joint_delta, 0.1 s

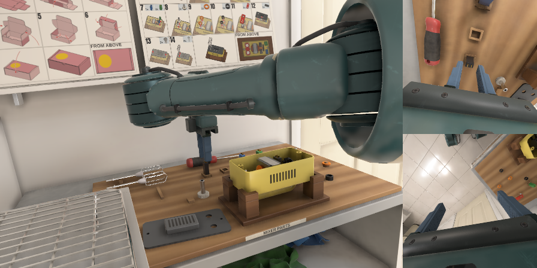R joints 133 14 -101 80 -49 98 -115, 416 -27 1236, 0 0 -100, 0 100 0, 110. L joints 78 70 -77 80 -94 91 -51, 471 485 957, 0 0 -100, -87 -50 0, 30. Torso joints 409. Base. Camera -270 352 1213, 95 18 -25, 16 -98 -9

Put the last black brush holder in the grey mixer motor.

L484499496498498480500500 B500500500
